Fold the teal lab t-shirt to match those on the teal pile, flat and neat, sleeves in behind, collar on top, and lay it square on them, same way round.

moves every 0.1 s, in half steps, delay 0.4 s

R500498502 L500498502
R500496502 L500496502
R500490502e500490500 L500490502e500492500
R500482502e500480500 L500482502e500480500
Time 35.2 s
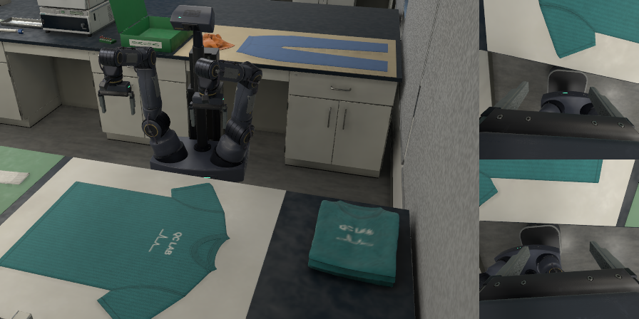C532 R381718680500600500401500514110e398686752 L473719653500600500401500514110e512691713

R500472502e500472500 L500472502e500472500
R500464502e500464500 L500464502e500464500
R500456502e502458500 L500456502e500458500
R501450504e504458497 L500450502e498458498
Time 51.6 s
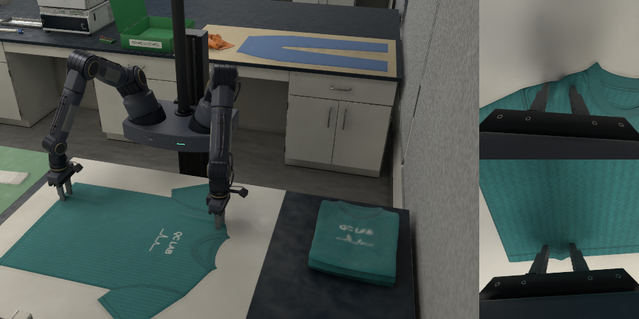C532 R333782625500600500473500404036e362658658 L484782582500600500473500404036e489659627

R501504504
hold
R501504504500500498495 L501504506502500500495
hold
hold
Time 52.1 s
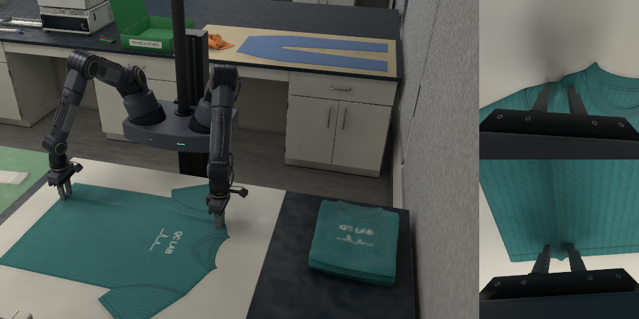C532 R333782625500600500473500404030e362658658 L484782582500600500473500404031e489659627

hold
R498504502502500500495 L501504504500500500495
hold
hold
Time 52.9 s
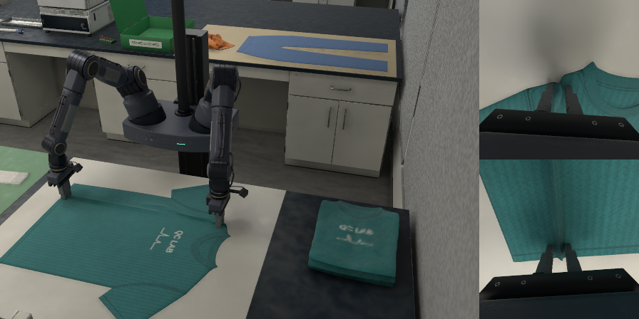C532 R333782625501600500473500404021e361658658 L484782582499600500472499404021e489659627

hold
R501504504500500500495 L503504504502500500495
L503504504502500500500
hold
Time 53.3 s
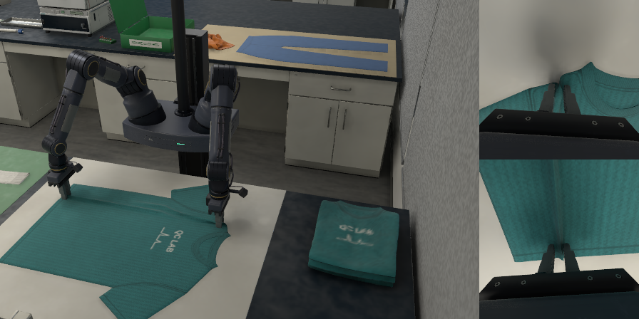C532 R333782625500600500473500404016e361658658 L484782582500600500473500404015e488659627

hold
R498504502500502500496 L501504504500500500497
hold
hold
hold
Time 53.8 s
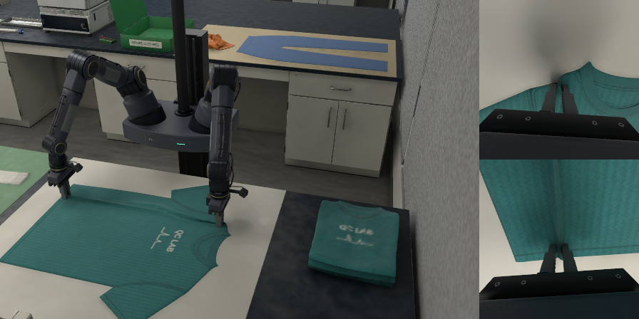C532 R333782625500600500473500404012e361658658 L484782582500600500473500404011e489659627

R499504504500500500495
hold
hold
hold
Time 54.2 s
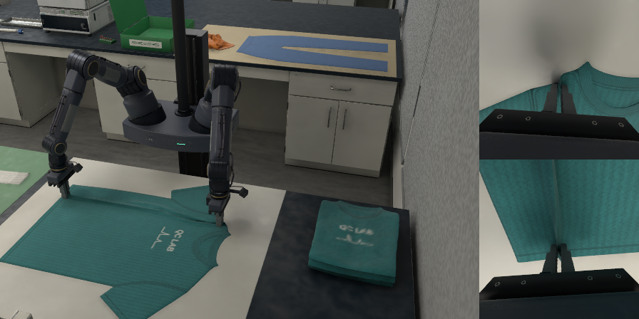C532 R333782625500600500473500404006e361658658 L484782582499600500473500404007e489659627

hold
hold
hold
hold
hold
hold
hold
hold
hold
hold
hold
hold
hold
hold
hold
hold
hold
R501506504
hold
R499504504
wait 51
L500498502500500500500
hold
L500500502500500500495
hold
hold
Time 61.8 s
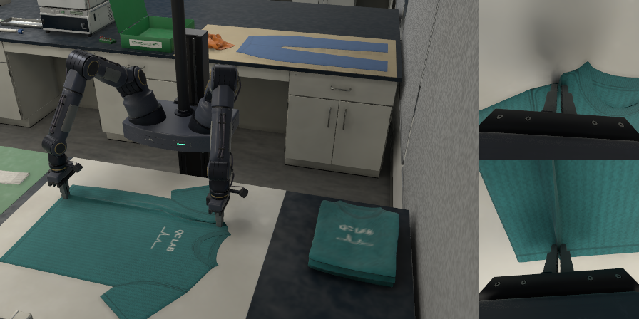C532 R333782625500600499473500404004e361658659 L484782582499600500473500404007e489659627

L500498502
hold
hold
hold
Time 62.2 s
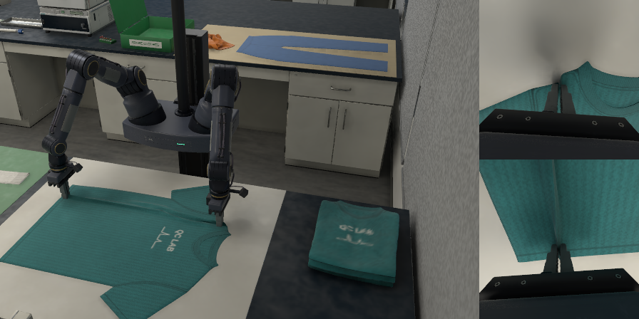C532 R333782625500600499473500404004e361658659 L484782582499600500472500404003e489659627

L500500502500500500511
hold
hold
hold
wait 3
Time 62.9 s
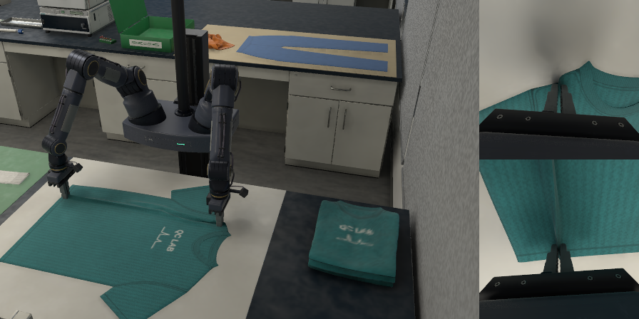C532 R333782625500600499473500404004e361658659 L484782582499600500472500404014e489658627

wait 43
L498498500500500500493
L498498500500500500493
L500500502500500500493
L500500502
hold
L500498502500500500495
hold
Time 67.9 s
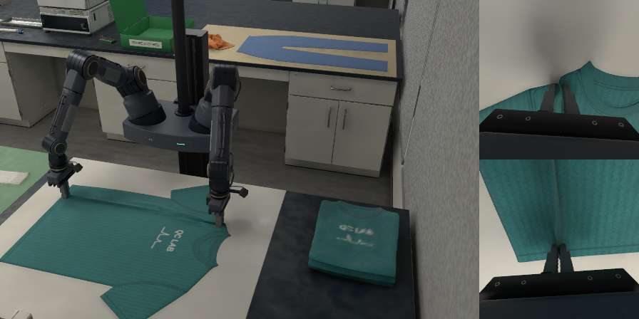C532 R333782625500600500473500404004e361658659 L484782582499600500472500404014e489659627

hold
hold
hold
hold
hold
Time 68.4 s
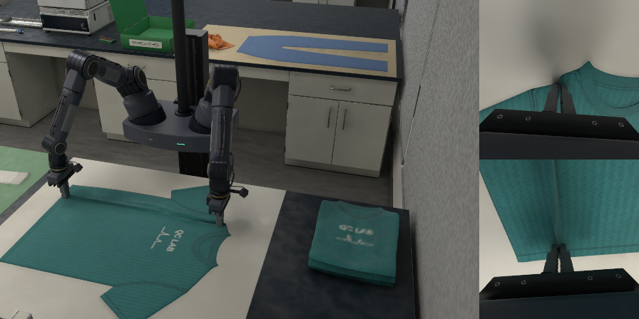C532 R333782625500600499473500404004e361658659 L484782582499600500472500404005e489659627

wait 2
R499494504 L500494502
R499486504 L500488502500498498500
R498480502 L500480502
R498474500 L500476502
R498472498 L502472500
R498470498 L502468498
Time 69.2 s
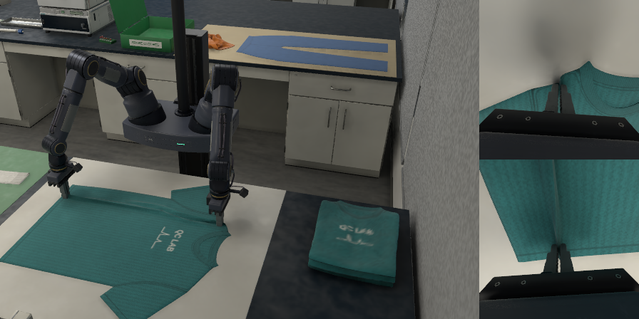C532 R333781625500600500473500404004e361657659 L484781582499600500473500404003e489658627

R500466498500500502500 L500466498
R498462498 L500462498
R498458498 L501458496
R497454496 L499454496502500498500
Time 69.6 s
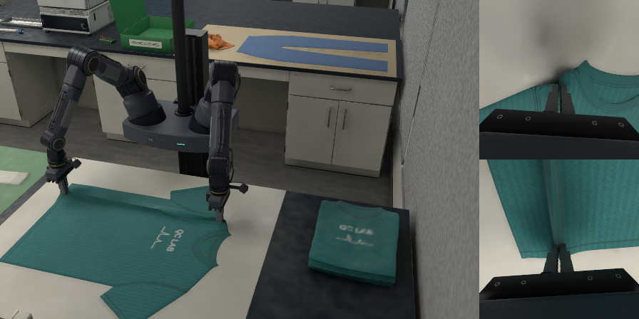C532 R333776624500600500473500404004e362654661 L485776582500600500473500404003e489654630

R497450495502500500500 L499450494
R496448493e513482512 L499448494
R496446493e515480513 L498446492
R496444493e511480516 L498444492
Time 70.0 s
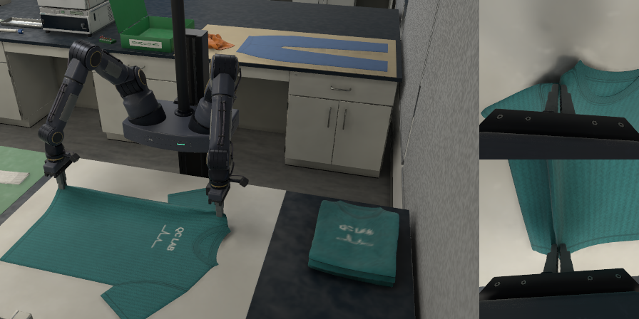C532 R332768624500600500473500404004e364649665 L485768581500600500473500404003e489649633

R496442491e508482517 L498442490
R496444489e507484515 L498442490
R496444489e507486513 L498442488
R496442489e504488511 L497444486
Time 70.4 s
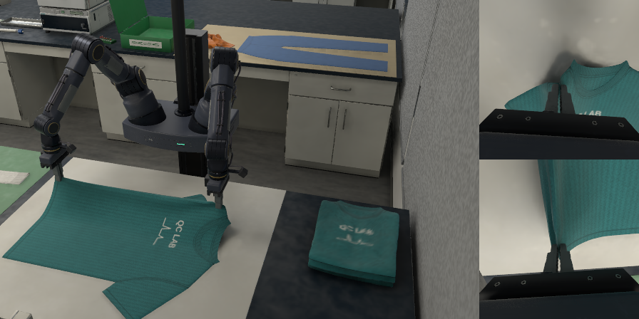C532 R332756622500600501473501404004e367644668 L484757579501600501473501404003e489645638

R497444486e504490509 L495446487
R497450486e504494507 L495448487
R495454487e503496504 L497452486
R495454487 L497454486
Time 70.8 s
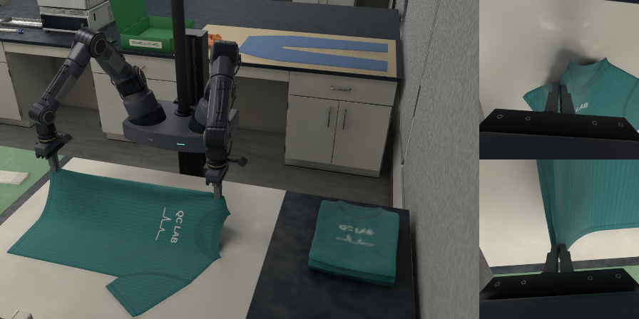C532 R331744619500600501473501404004e368640672 L483744576501600501473501404003e489641641

R495458487 L496458489
R496462489 L496462489
R496468491 L498468488
R496470491 L498470490
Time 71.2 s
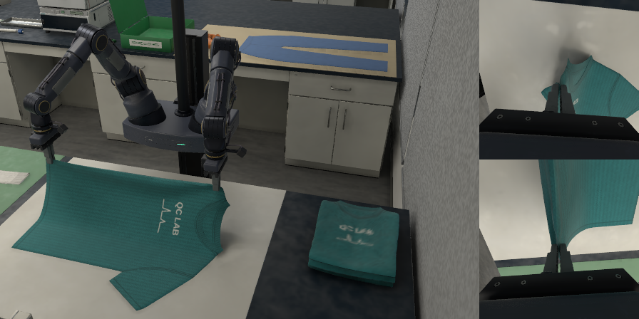C532 R330734616500600501473501404004e369639673 L482734573501600501473501404003e489639643

R496474493 L496474493
R498476492 L496474493
R499478494 L499478494
R497480495 L499480496
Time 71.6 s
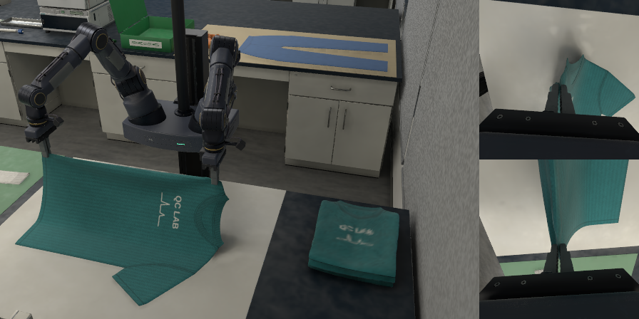C532 R329726613500600501473501404004e369638674 L482726570501600501473501404003e488639643

R498488498 L500488498
hold
R500498502
hold
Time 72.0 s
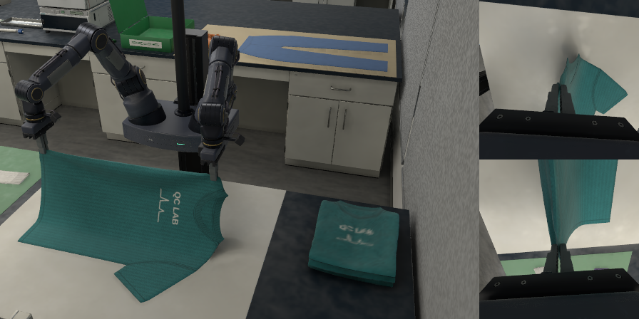C532 R329721611500600501473501404004e368638674 L481721568501600501473501404003e488639643

hold
hold
hold
hold
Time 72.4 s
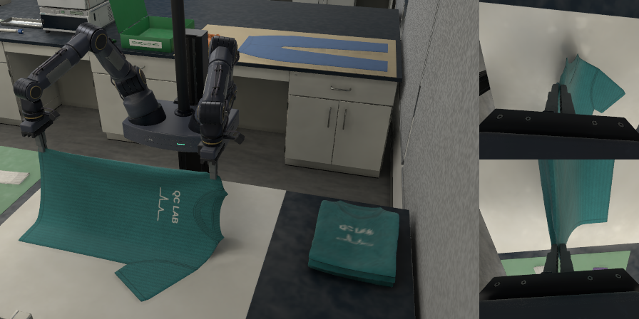C532 R329720610500600501473501404004e368638674 L481720568501600501473501404003e488639643

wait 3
R502506508498500500500 L504504507
R503512514 L505512513498500500500
R503514516 L505516515
R503514516498500500500 L503514516498500500500
R503516516 L503514516498500500500
R505518515498500500500 L504516518498500500500
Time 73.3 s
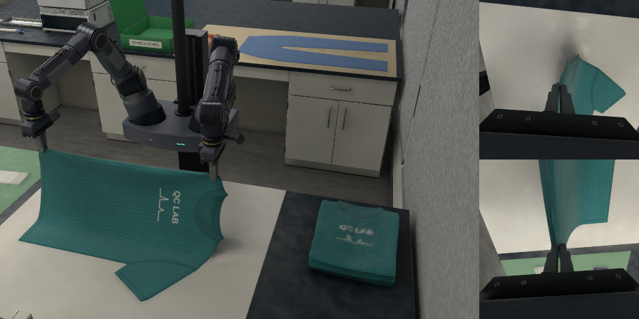C532 R329722611500600500473500404004e369638675 L481722569501600500473501404003e488639643

R506518517496500503500 L506518519498500500500
R504520520e509494504 L506520519498500500500
R505520524496500501500e507496505 L506520521496500501500
R505524524e502494508 L507524523
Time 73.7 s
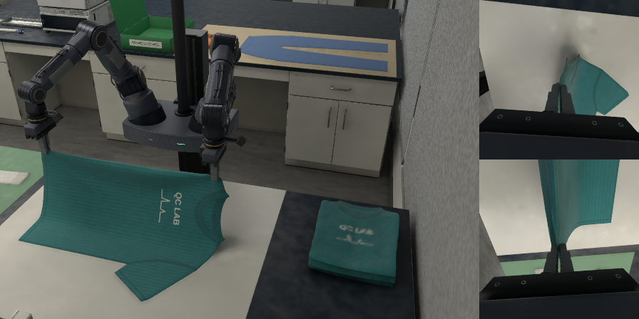C532 R330726614500600499473499404004e369637676 L482726572500600499473499404003e489637645

R506524527496500501500e500492510 L506524527496500501500
R506524527496500501500 L508524529496500501500
R508526529495500503500 L508526531494500501500
R509528533495500503500 L509528533494500501500
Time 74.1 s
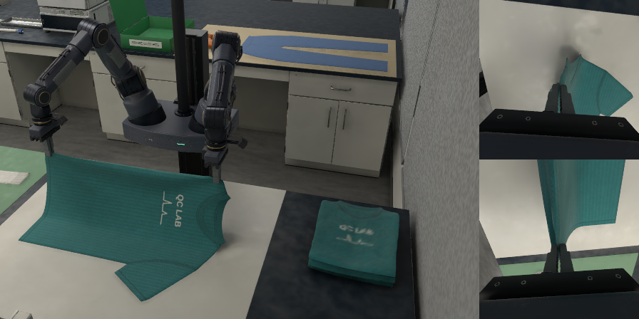C532 R331731618499600497473497404004e370635678 L483731576500600497473497404003e491636647

R510530537492500502500 L509530535492500502500
R510530537492500502500 L510530537493500504500
R510532541492500502500 L510530539493500504500
R510532541491500504500 L512532540492500502500
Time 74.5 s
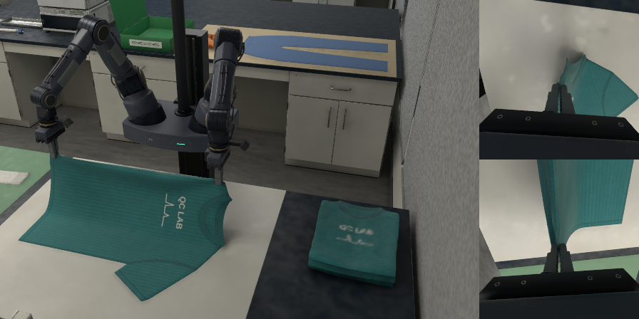C532 R333737624498600494473494404004e370633681 L485737582499600494473493404003e493634650

R511534543491500504500 L513534542490500502500
R510532541490500502500 L511534543490500502500
R511536543490500502500 L511536545490500502500
R511536545490500502500 L511534543490500502500
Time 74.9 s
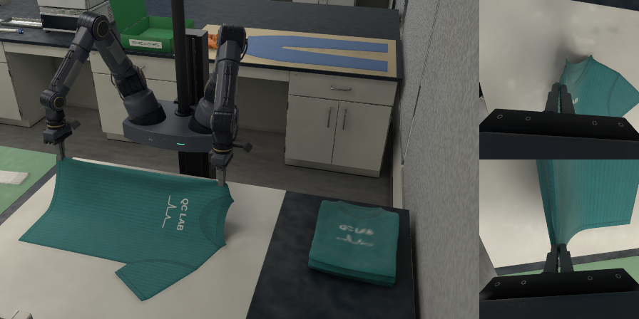C532 R335744633496599488473487405004e368630686 L487744590497599488473488404003e496632654

R511536545490500502500 L513534542490500502500
R511536543491500504500 L513536542491500504500
R511538543491500504500 L513538544489500504500
R511536543490500502500 L511538543488498502500
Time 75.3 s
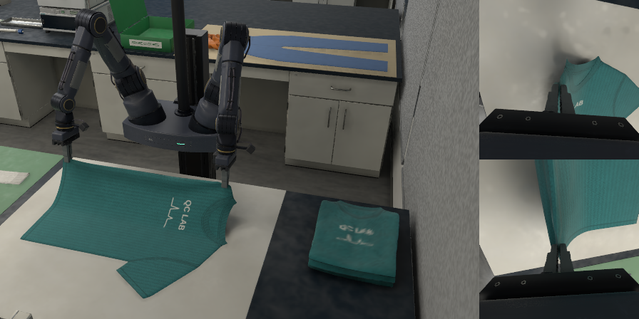C532 R337752641495598481474480406004e365629689 L489752599495598481473480406003e498631656

R510536541490500502500 L510536541490500502500
R510536541490500502500 L510534541490500502500
R510532539490500502500 L512532538490500502500
R510528537491500504500 L510528537490500502500
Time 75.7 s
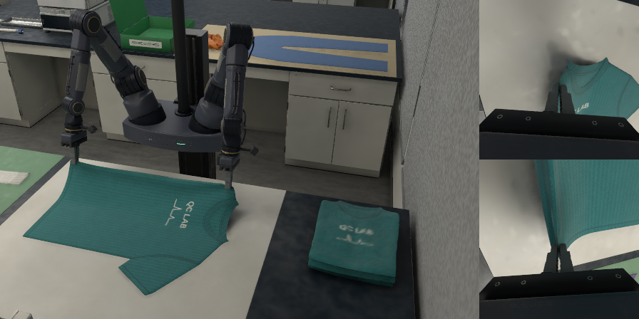C532 R340760650492596474474473407004e357631692 L492760607493596474474473407003e502632655

R510528537491500504500e442530516 L510528537493500504500
R510526537490500502500e442534516 L509526535493500504500
R507522535490500502500e449532510 L509522533490500502500
R508520531492500502500e458532505 L509520533490500502500
